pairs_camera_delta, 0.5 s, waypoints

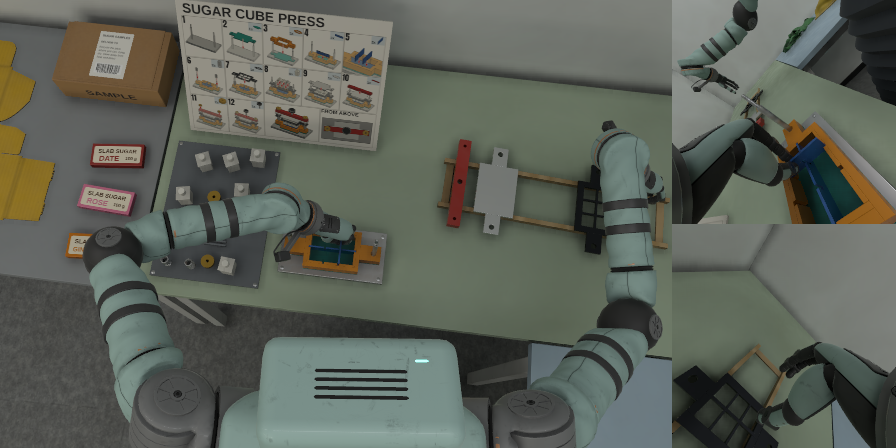R 578 -61 1186, 0 29 96, 98 18 -5, 54, tips 13 6 105, 18 72 106, 4 73 105. L 11 35 1227, 9 28 95, -100 0 10, 0, tips 14 -33 104, 14 -44 106, 6 -37 53. Base. Camera 1234, 0 -29 -96

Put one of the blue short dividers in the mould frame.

R: position x=+0 y=+0 z=+0 grip=-1 thumb thumb_x=+0 thumb_y=+0 thumb_z=+0 index index_x=+0 index_y=+0 index_z=+0 middle middle_x=+0 middle_y=+0 middle_z=+0 | L: position x=-2 y=+0 z=+5 rotation rx=-2.3 ry=+3.0 rz=-0.4 thumb thumb_x=+2 thumb_y=-9 thumb_z=-3 index index_x=+1 index_y=+10 index_z=-4 middle middle_x=+0 middle_y=+0 middle_z=+0 | base forward=+0 left=+0 turn_left=+0.0
